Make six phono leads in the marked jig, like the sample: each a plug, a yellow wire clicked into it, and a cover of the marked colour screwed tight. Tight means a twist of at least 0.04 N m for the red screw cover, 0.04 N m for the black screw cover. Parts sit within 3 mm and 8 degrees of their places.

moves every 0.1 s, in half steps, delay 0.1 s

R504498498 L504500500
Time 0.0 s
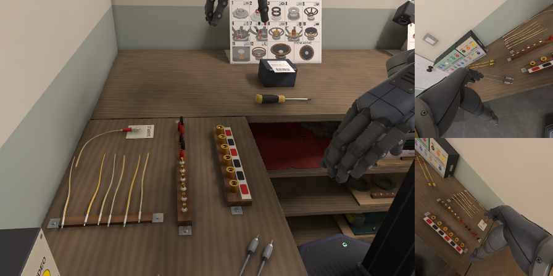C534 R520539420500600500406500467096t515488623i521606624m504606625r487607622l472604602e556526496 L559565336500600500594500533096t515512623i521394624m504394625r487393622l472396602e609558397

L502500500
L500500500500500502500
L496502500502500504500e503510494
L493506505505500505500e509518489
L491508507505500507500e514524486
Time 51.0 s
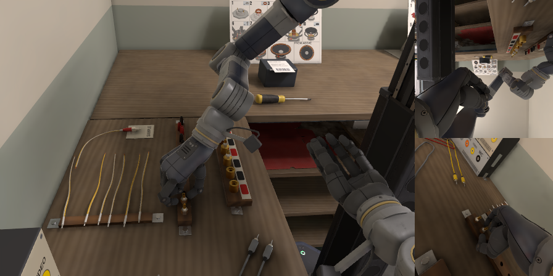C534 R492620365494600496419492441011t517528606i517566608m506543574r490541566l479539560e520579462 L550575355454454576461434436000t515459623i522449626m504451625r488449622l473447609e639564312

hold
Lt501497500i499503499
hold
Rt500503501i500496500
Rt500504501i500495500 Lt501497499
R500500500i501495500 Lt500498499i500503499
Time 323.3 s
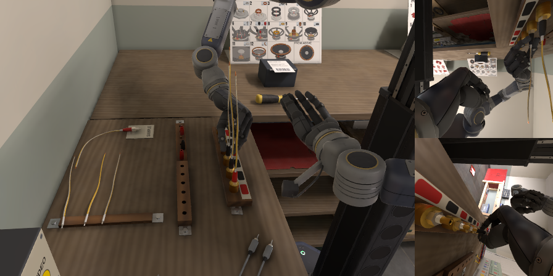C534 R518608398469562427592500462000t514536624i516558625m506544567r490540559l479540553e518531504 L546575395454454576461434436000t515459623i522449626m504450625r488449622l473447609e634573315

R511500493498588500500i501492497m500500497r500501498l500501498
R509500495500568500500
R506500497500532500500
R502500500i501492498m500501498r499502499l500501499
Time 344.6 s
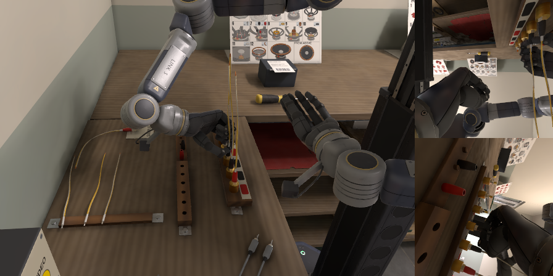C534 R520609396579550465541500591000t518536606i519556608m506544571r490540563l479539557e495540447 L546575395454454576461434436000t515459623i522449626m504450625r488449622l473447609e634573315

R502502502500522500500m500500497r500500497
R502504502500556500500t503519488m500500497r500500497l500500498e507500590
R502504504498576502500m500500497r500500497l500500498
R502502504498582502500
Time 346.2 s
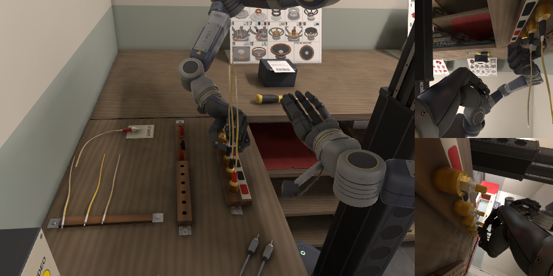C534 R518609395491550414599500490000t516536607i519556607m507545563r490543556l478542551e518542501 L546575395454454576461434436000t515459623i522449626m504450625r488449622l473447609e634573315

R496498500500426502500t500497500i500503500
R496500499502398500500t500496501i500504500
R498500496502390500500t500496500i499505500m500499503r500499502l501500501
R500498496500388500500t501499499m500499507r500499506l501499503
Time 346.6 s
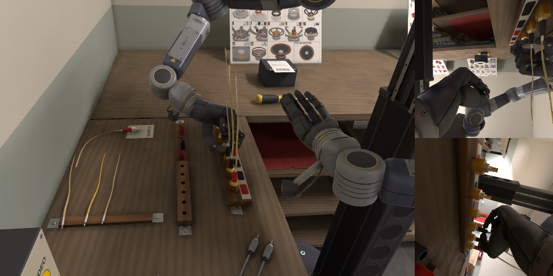C534 R518609396538550422590500544006t515531608i519560608m507545563r490542556l478541551e505541484 L546575395454454576461434436000t515459623i522449626m504450625r488449622l473447609e634573315

R503498496500390500500m500498507r500499505
R503496496502418500500t502501499m500500506l500499506e485490361
R504496498502462502500m500501505r500500502
Rm500500502r500500502
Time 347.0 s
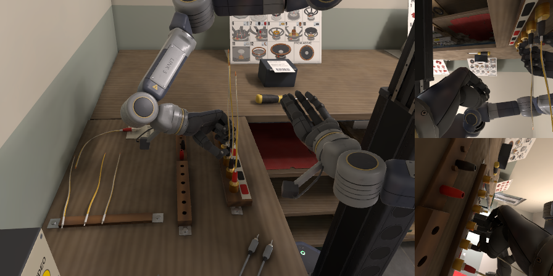C534 R520608396579550464542500591007t517531606i518562608m507543571r490540561l478539556e495540449 L546574395454453576461434436000t515459623i522449626m504450625r488449622l473447609e634573315

Rm500500502r500500502l500500502
Rr500500502l501500501
Rr500500502l501500501
Rr500500502
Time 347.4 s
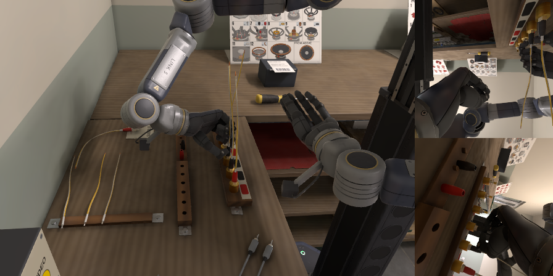C534 R520609397579551465541500591007t518531606i518563608m507543574r490540564l479539559e495539447 L546575395454454576461434436000t515459623i522449626m504450625r488449622l473447609e634573315

Rt500501500i500498500
Rt500505500i501495500
hold
Ri501495500
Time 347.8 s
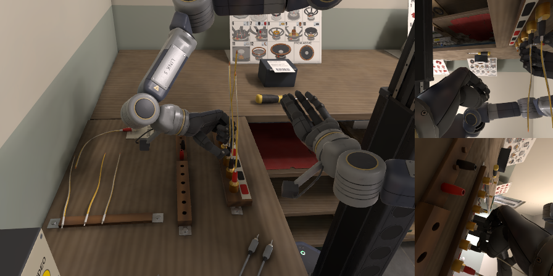C534 R520609396579551465541500591002t518534606i518559608m507543574r490540566l479539559e495539447 L546575395454454576461434436000t515459623i522449626m504450625r488449622l473447609e634573315

Rt500501500i500495500
Rt500502498i500495497
R502500502t501510494i502489493m500500497r500500497l500500498
Rt503517489i504484488
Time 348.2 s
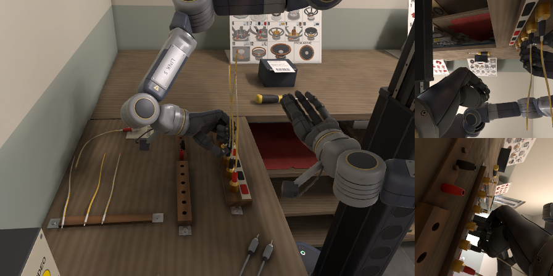C534 R520609397579551465541500591000t517535606i519556608m507543574r490540566l479539559e495539447 L546575395454454576461434436000t515459623i522449626m504450625r488449622l473447609e634573315

Rt503517489m500500497r500500497l501500497
Rt503519489i504482488m500500497r500500497
R502502502m500500497l501500498
R502502502500524500500m500500497r500500497l500500498
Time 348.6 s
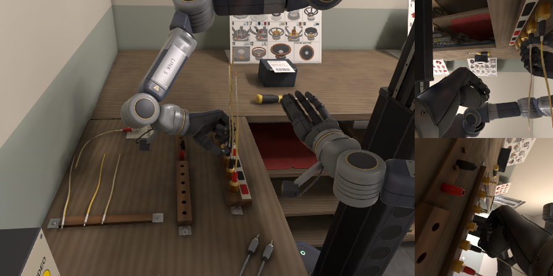C534 R520609397579551465541500591000t517536606i519556608m507543569r491540561l479539556e495539447 L546575395454454576461434436000t515459623i522449626m504450625r488449622l473447609e634573315

R502504502498560500500t503519488m500500497l500500498
R502504504498580500500m500500497r500500497l500500498
R502504504498584500500e533506635
R502504502500584500500m500501497r499501498l500501498
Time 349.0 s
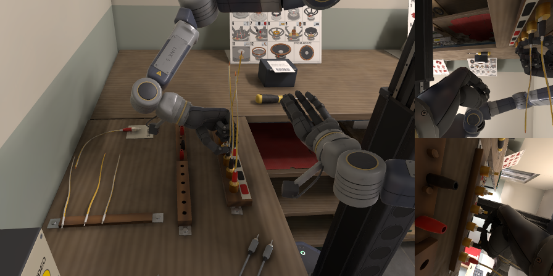C534 R520609396556550434576500565000t516536606i519556607m507543566r491540558l479540554e497540465 L546575395454454576461434436000t515459623i522449626m504450625r488449622l473447609e634573315

R500502500500584500500
R500502500500584500500
R500502498498584500500m500501499r500502499l500501499
R498500498498560500500
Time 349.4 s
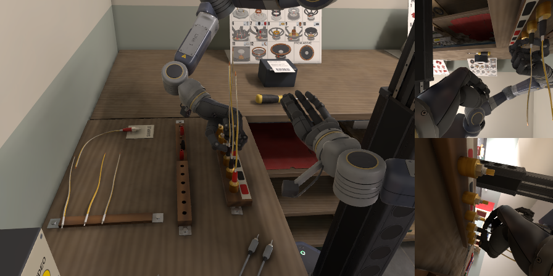C534 R519609395507550414600500509000t515535607i519555607m507544563r490541557l479541552e510542492 L546575395454454576461434436000t515459623i522449626m504450625r488449622l473447609e634573315

R496500499500526500500
Rt506520486i504483490r500501499
hold
hold
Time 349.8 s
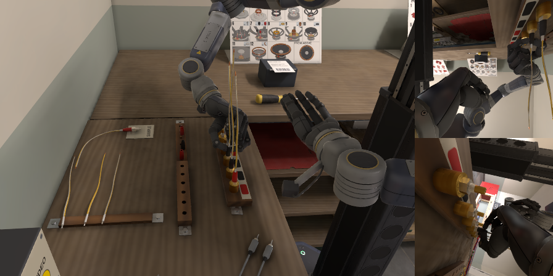C534 R518609395492550414600500490000t515535607i519555607m507545562r490543556l478541551e518543501 L546575395454454576461434436000t515459623i522449626m504450625r488449622l473447609e634573315

hold
hold
hold
hold
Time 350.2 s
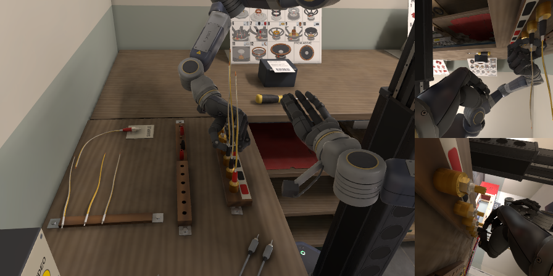C534 R518609395492550414600500490000t516535607i519555607m507545562r490543556l478541551e518543501 L546575395454454576461434436000t515459623i522449626m504450625r488449622l473447609e634573315

Rt503513492i502489495
R496500499t500502499i500498499 L500500502
Rt500499500i500501500 L500500504
R496498500500502502500t500497500i499502500 L500500504
R501494512502502504500t500496500i499503500 L500498504
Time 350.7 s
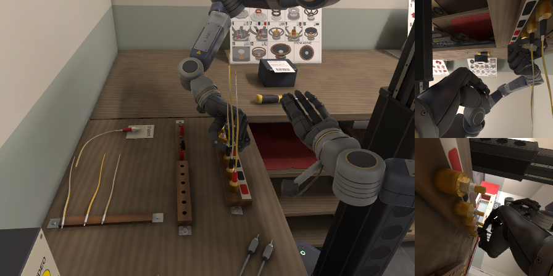C534 R518609395492550414600500490001t515534607i519557607m507545562r490543556l478541551e518543501 L546575396454454576461434436000t515459623i522449626m504450625r488449622l473447609e633574315

R507488523504502503500t500495500i499505500m500499502r500499501l500499501 L503498506
R506480531506508499500t501497499i499505500m500499505r500499502l500499504 L503500506
R501472536508518497500t502499499m500499506r500498506l500499503 L503500506
R490466535511532493500m500500506r500499504l501499506 L503500506
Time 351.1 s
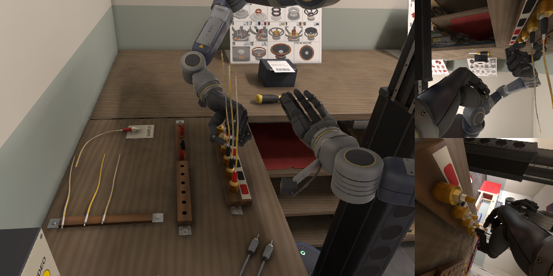C534 R518606400488553416599501487008t516530607i518562607m507544565r490542557l478541553e521538505 L546575397454454576461434436000t515459623i522449626m504450625r488449622l473447609e633574315

R480460531513546488500m499500506 L503500506
R467454524510554485500m499500505r500500502l501499504 L501500506
R458454517504560483500m500500502 L501500506
R447458509498562480500m500500502r500500502 L501500508
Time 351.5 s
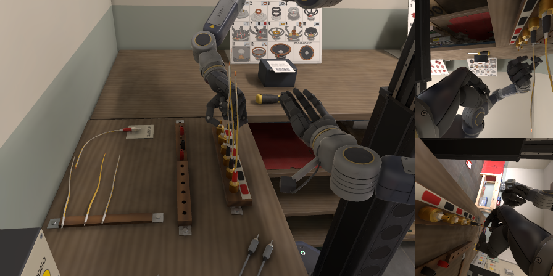C534 R512598407467561428590496456009t517530606i518563607m506544573r490541561l479539558e531528514 L546575398454454576461434436000t515459623i522449626m504450625r488449622l473447609e632575315

R437462500493564477500r500500502 L501498508
R430472487488564471500 L501498506
R426484475484564466500r500500502 L501500506
R425496465479562462500 L501500506
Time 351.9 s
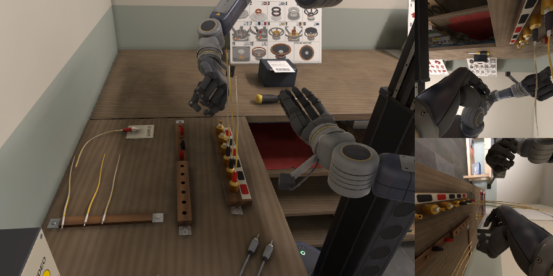C534 R498591408449567447556479420009t517530606i518563607m506544574r490541564l479539559e537526517 L546574400454454576461434436000t515459623i522449626m504450625r488449622l473447609e631575315

R426504457475560459500r500500502 L501500508
R430512452474556453500 L501500508
R431518448474556451500 L501500506
R437524445473554449500 L503500506
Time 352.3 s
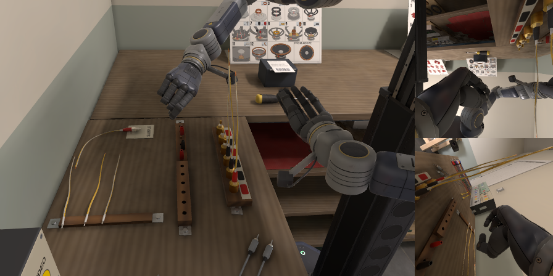C534 R481592400451576458505454411009t517530606i518563607m506544574r490541566l479539559e530538512 L545575402454454576461434436000t515459623i522449626m504450625r488449622l473447609e631576315

R442528443473554449500 L503500508
R448530442475552449500 L503498508
R452532441475550449500 L501498506
R456534441477550448500 L501498506
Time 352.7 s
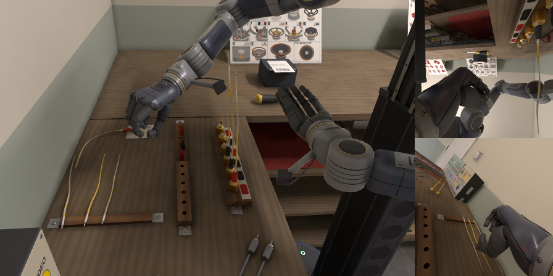C534 R468598388467585459451448430009t517530606i518563607m506544574r490541566l479539559e523554500 L545575404454454576461434436000t515459623i522449626m504450625r488449622l473447609e630577315

R462538440482548450500 L501500506
R469538443486546451500 L503500506
R473538445488544455500e477538412 L503500506
R479536448493542459500e475524412 L503500506
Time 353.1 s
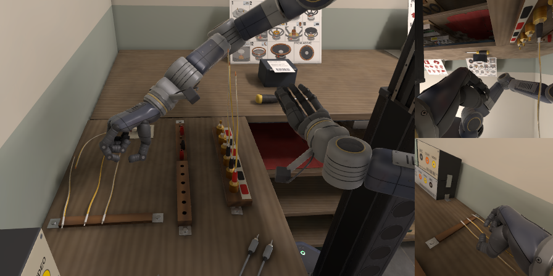C534 R459606376486588456413467462009t517530606i518563607m506544574r490541566l479539559e518569482 L545575405454454576461434436000t515459623i522449626m504450625r488449622l473447609e629578315

R482534452496540464500e475514416 L501500506
R485530458500536470500
R487526463503530475500 L502500504
R488520467504518487500 L503500506
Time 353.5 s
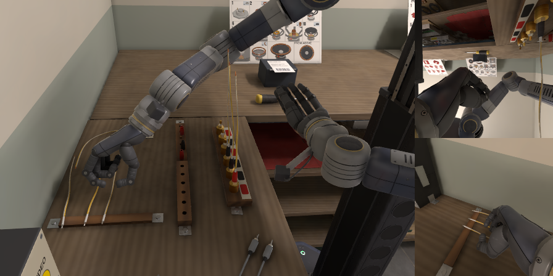C534 R455614365498589455401494491009t517530606i518563607m506544574r490541566l479539559e513572464 L545575406454454576461434436000t515459623i522449626m504450625r488449622l473447609e628578316

R491516473506506497500
R496508486
hold
R500498502
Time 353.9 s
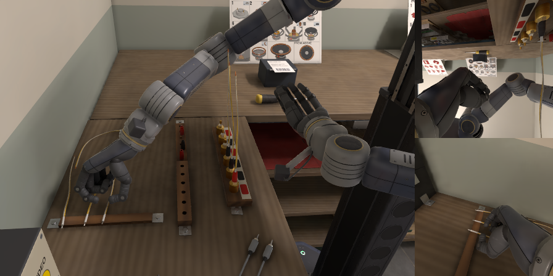C534 R453617359501591458400500499009t517530606i518563607m506544574r490541566l479539559e510571455 L545575406454454576461434436000t515459623i522449626m504450625r488449622l473447609e628578316

hold
hold
R503510492500494502500
R502522484500490502500
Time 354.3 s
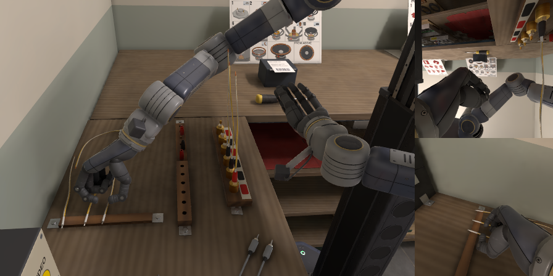C534 R453618359500591458400500499009t517530606i518563607m506544574r490541566l479539559e510571455 L545575406454454576461434436000t515459623i522449626m504450625r488449622l473447609e628578316

R504524483
R502518488500498500500
R503512492 L502498502
R503506496
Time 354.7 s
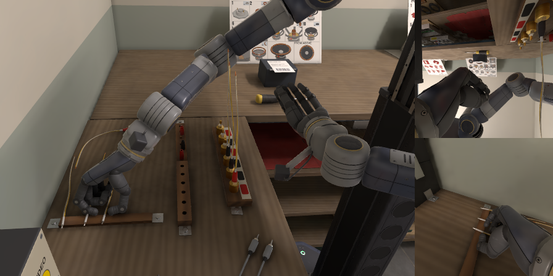C534 R453622356502591458400499494009t517530606i518563607m506544574r490541566l479539559e510571452 L545575406454454576461434436000t515459623i522449626m504450625r488449622l473447609e628578316

hold
Rt500500501
hold
Ri500500501
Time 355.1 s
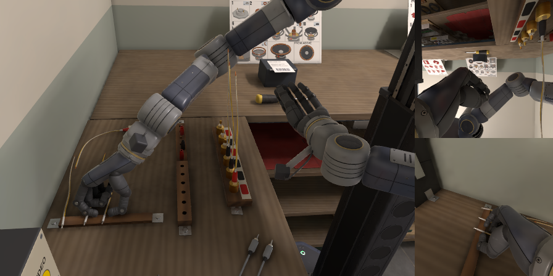C534 R453623355502591458400499495008t517530606i518564607m506544574r490541566l479539559e510571451 L545575407454454576461434436000t515459623i522449626m504450625r488449622l473447609e628578316

hold
hold
Rt500505501i500495500
Rt500505500
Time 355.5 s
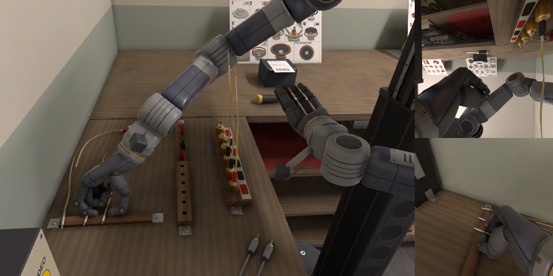C534 R453623355502591458400499495008t517531606i518564608m506544574r490541566l479539559e510571451 L545575407454454576461434436000t515459623i522449626m504450625r488449622l473447609e628578316

Ri501494500
Ri501494500
Ri501495500
Rt500501500i501494499
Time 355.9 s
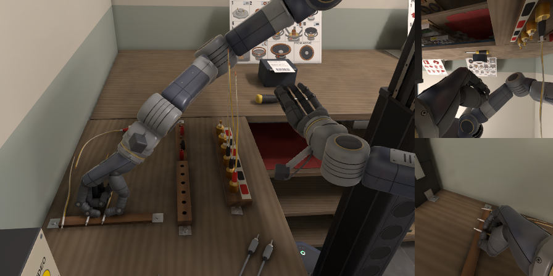C534 R453623355501591458400499495000t518536606i519557608m506544574r490541566l479539559e510571451 L545575407454454576461434436000t515459623i522449626m504450625r488449622l473447609e628578316

Rt500502500i500495499
Rt500503501
Rt500503501
Rt500499500
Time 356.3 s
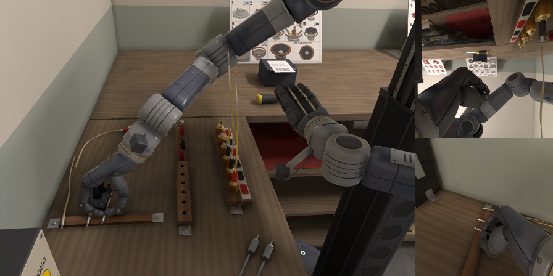C534 R453623355502591458400499494000t518538606i519552608m506544574r490541566l479539559e510571451 L545575407454454576461434436000t515459623i522449626m504450625r488449622l473447609e628578316

Rt500500499i501497498m500500498r500500498l500500499
Rt500502498i501495497m500500497r500500497l500500497
Rm500500497l501500497
Rt500504498m500500497r500500497
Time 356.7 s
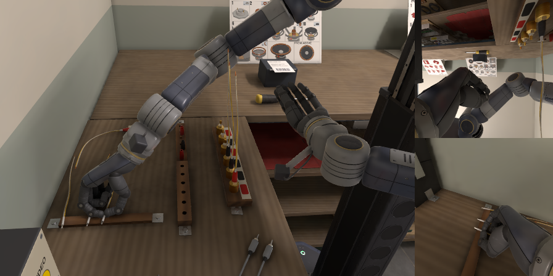C534 R453623355502591458400499494000t518537606i519552607m506544572r491541564l479539557e510571451 L545575407454454576461434436000t515459623i522449626m504450625r488449622l473447609e628578316

Rm500500497r499500497l501501497
Rm500500497
R502500502m500500497r500500497l500500498
R502492502m500500497l500500498
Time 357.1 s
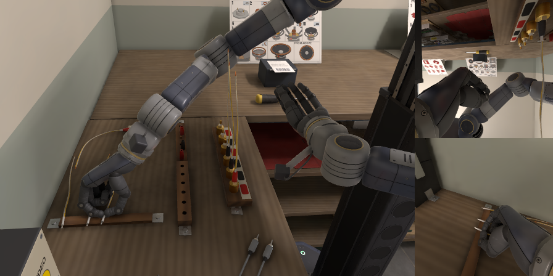C534 R453623355502591458400499494000t518537606i519552607m506544568r490540561l479540554e510571451 L545575407454454576461434436000t515459623i522449626m504450625r488449622l473447609e628578316

R502482502500498502500i501496498m500500497r500501497l500500498
R502468500499490508500t500502499i501497499m500500497l500501499e492488513
R506458497500480516500i500498499m500501500r499502499e491484523 L502500502
R508448501504464530500m500500502r500501501l500501501e493484537
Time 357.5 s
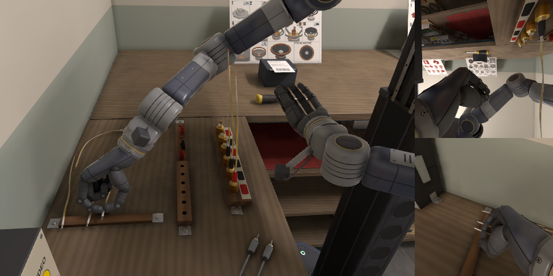C534 R454618355500591458401495489000t518537606i520551608m506544565r490541558l479540552e509570453 L545575406454454576461434436000t515459623i522449626m504450625r488449622l473447609e628578316

R511442511509452541500r500500502l500500502e493480553
R517442526512448549500m500500502e495474569
R523444541514448551500e500466583
R529450557519448552500e507460590
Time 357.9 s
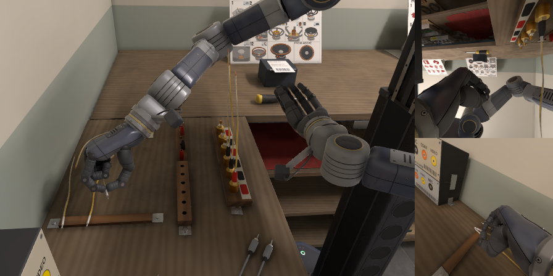C534 R456606359484591462417467454000t518537606i519552608m506544567r490542560l478540554e508566464 L545575406454454576461434436000t515459623i522449626m504450625r488449622l473447609e628579316

R537456566521448556500t500503499i501497498e512452593
R541462571523450558500i501496498m500500499r500500499l501500499e518444594
R544468575525452557500t500504499m500500498
R548472579527452557500t500505498i501495498m500500497r500501498l500501498
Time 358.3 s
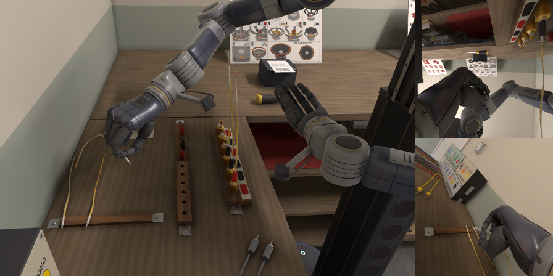C534 R463596374459585467460450423000t518537606i520551608m506544567r490541559l479540554e511556484 L545575407454454576461434436000t515459623i522449626m504450625r488449622l473447609e628578316

R554474580529454557500r500501498
R560478579527456557500i500495497m500501498r500501498
R564482575527458555500l500501499
R569484570525460551500
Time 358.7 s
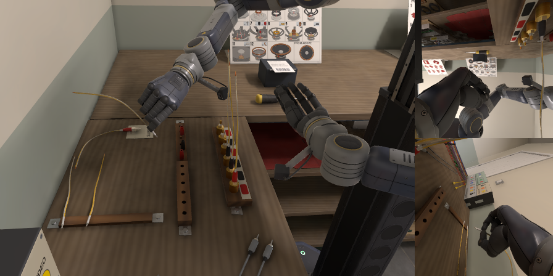C534 R474590391436568464510462408000t517537606i519551608m506545564r490543557l478541552e522545503 L545575407454454576461434436000t515459623i522449626m504450625r488449622l473447609e628578316

R575488565522460548500
R578494559519462542500
R581500550515464538500
R579510538510466533500
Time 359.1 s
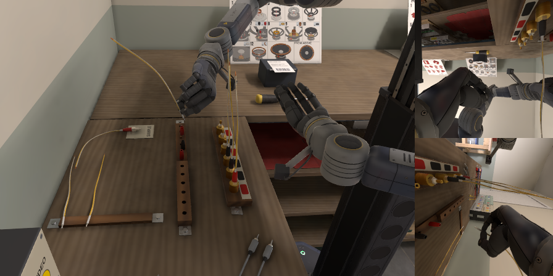C534 R490588405427550453547486413000t517537606i519551608m507545563r490543557l478542551e541539517 L545575407454454576461434436000t515459623i522449626m504450625r488449622l473447609e628578316

R576520529507470527500
R569530518503472524500
R561538506499472520500
R548544498494476517500
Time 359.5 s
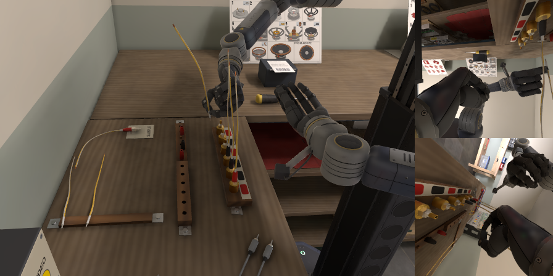C534 R507592410430536438567501425000t517537606i519551608m507545563r490543557l478542551e561543521 L545575407454454576461434436000t515459623i522449626m504450625r488449622l473447609e628578316

R537544493494480513500
R531538492498486502500
R523528491501494494500t501504498i501496497
R511516495501498494500t501503499i501497498m500499501l501499501
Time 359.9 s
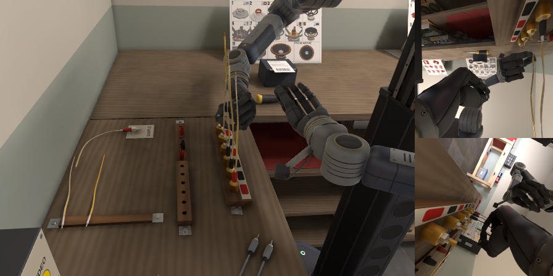C534 R515600408437530428575503434000t517537606i519551608m507545563r490543557l478542551e568552518 L545575407454454576461434436000t515459623i522449626m504450625r488449622l473447609e628578316

Rm500499503r500499502l501499502
R502500500m500499503l501499502
Rm500500503r500499502l500499502
hold
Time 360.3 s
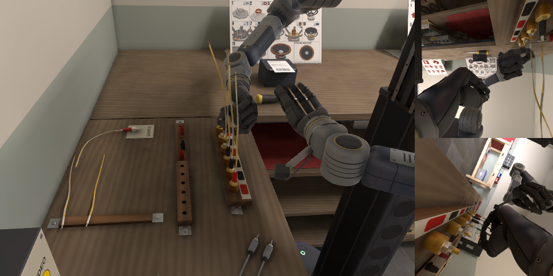C534 R516602408438531428576502435000t518537607i520551608m507544566r490542559l479541553e567552518 L545575407454454576461434436000t515459623i522449626m504450625r488449622l473447609e628578316

hold
hold
hold
hold
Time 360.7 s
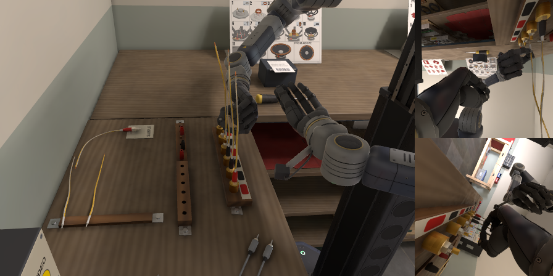C534 R516602408438531428576502435000t518537607i520551608m507544567r490541559l478540554e567552518 L545575407454454576461434436000t515459623i522449626m504450625r488449622l473447609e628578316

hold
hold
R500500498
hold
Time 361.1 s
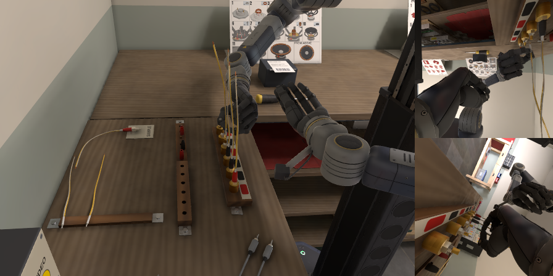C534 R516602408438531428576502435000t518537607i520551608m507544567r490541559l478540554e567552518 L545575407454454576461434436000t515459623i522449626m504450625r488449622l473447609e628578316

hold
hold
hold
R504502498489500509500
R503504496480500519500
